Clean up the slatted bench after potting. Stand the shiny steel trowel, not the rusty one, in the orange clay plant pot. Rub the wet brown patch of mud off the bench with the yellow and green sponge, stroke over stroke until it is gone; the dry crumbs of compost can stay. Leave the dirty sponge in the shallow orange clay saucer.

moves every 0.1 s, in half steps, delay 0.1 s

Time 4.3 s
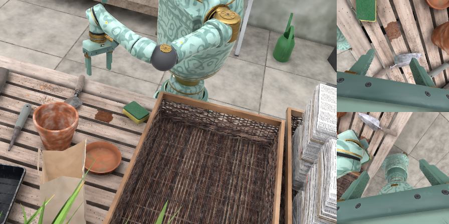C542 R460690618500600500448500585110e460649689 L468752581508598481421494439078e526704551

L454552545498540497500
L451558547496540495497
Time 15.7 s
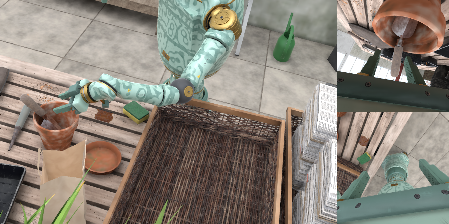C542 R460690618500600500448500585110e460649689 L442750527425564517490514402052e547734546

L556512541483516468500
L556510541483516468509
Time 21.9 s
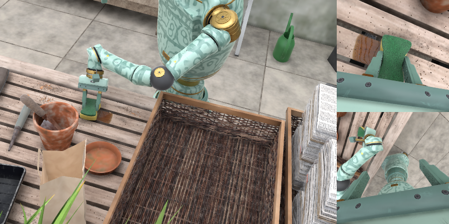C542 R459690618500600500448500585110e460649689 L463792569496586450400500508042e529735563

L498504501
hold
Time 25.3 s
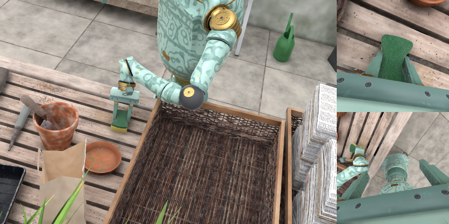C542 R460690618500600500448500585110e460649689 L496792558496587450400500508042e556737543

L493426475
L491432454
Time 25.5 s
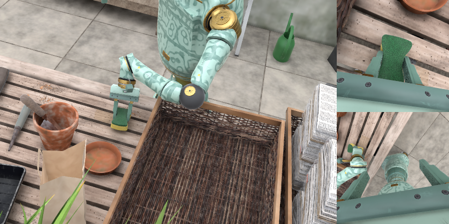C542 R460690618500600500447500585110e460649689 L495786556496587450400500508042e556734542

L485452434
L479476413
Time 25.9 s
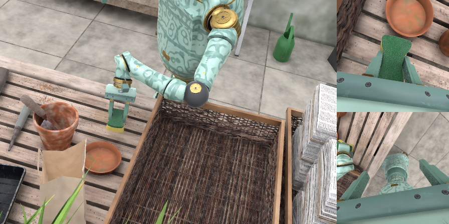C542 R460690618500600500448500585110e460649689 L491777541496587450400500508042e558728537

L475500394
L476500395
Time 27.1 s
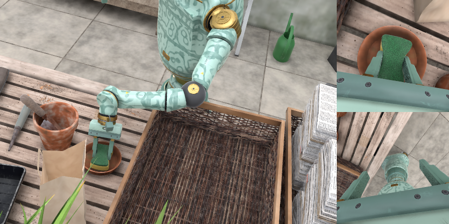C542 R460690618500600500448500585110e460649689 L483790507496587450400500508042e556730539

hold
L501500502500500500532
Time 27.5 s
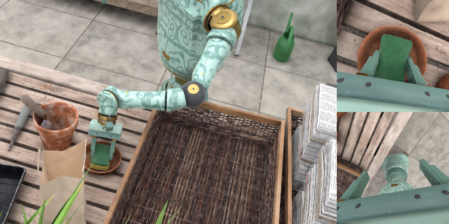C542 R460690618500600500448500585110e460649689 L483790507496587450400500508069e556730539

hold
L500490500
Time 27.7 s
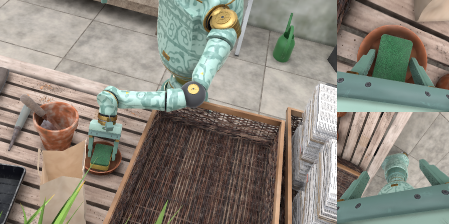C542 R460690618500600500448500585110e460649689 L483791507496587450400500508074e556730539

L501476502
L503452508
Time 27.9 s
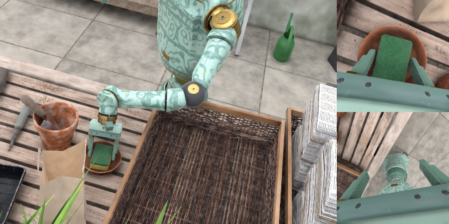C542 R460690618500600500448500585110e460649689 L483789507496587450400500508074e556730539

L508424517
L511408532500500500504
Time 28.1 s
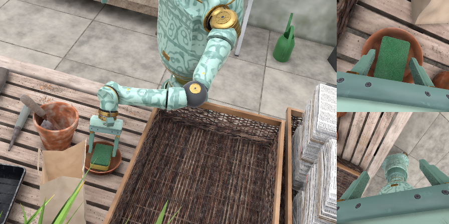C542 R460690618500600500448500585110e460649689 L483784508496587450400500508074e557729538

L517404550
L520408560502500499504
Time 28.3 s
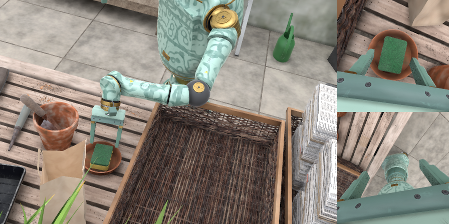C542 R460690618500600500448500585110e460649689 L484774512495587450400499508078e559726536

L523414563
L519430556499500498500
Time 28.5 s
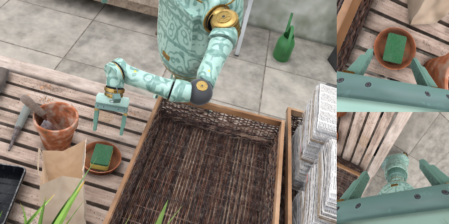C542 R460690618500600500448500585110e460649689 L487764518495587450400499508083e560723534

L516450541
L510472523
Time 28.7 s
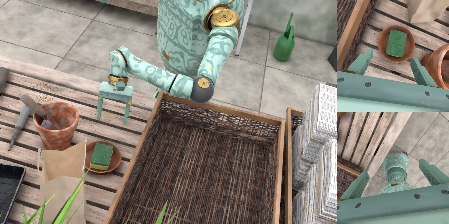C542 R460690618500600500448500585110e460649689 L489758523495586450400500509083e561719533

L504488509
hold
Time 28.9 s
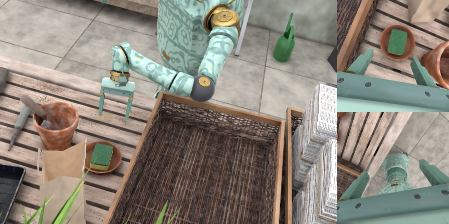C542 R460690618500600500448500585110e460649689 L489755525496586450400500508083e561717533

hold
L501500502
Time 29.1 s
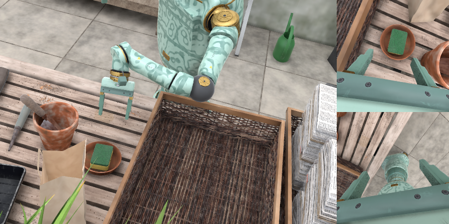C542 R460690618500600500448500585110e460649689 L489755525496586450400500508083e561717533

hold
hold
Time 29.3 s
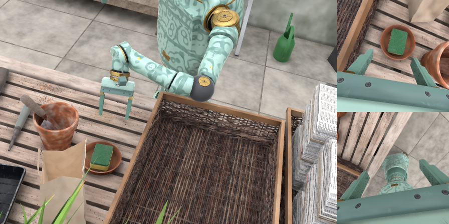C542 R460690618500600500448500585110e460649689 L489755525496586450400500508083e560717533

L501500502
hold
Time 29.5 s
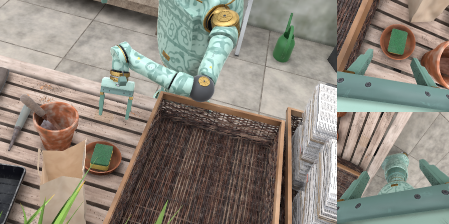C542 R460690618500600500448500585110e460649689 L489756525496586450400500508083e560717533

hold
hold
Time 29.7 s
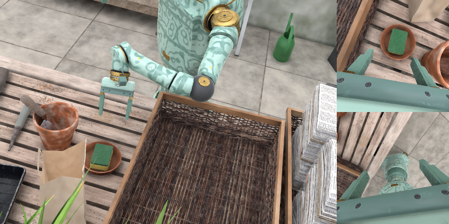C542 R460690618500600500448500585110e460649689 L489756525496587450400500508083e561717533

hold
hold
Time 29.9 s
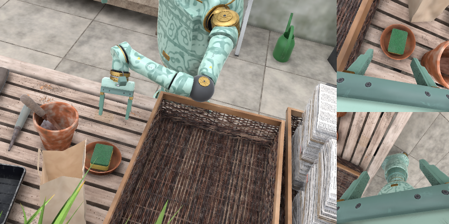C542 R460690618500600500448500585110e460649689 L489756525496587450400500508083e561717533

hold
hold
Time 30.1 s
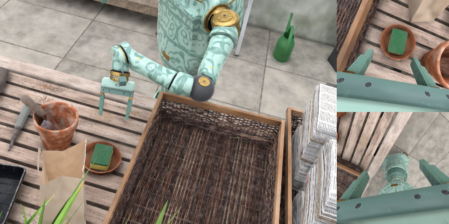C542 R460690618500600500448500585110e460649689 L489756525496587450400500508083e561717533

hold
hold
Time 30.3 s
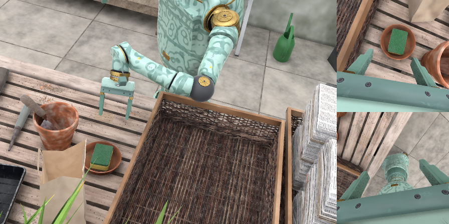C542 R460690618500600500448500585110e460649689 L489756525496587450400500508083e561717533

hold
hold
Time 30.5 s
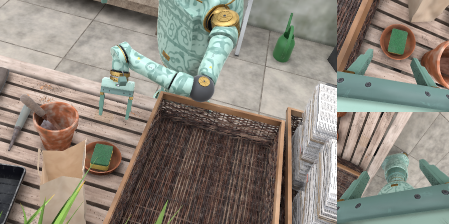C542 R460690618500600500448500585110e460649689 L489756525496587450400500508083e561717533

hold
hold
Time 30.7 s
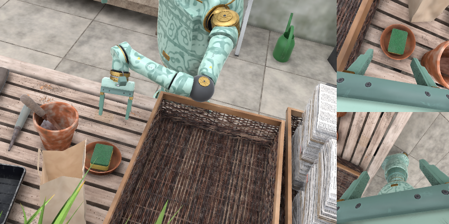C542 R460690618500600500448500585110e460649689 L489756525496587450400500508083e561717533

hold
hold
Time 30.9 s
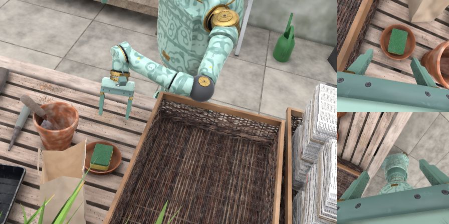C542 R460690618500600500448500585110e460649689 L489756525496587450400500508083e561717533

done
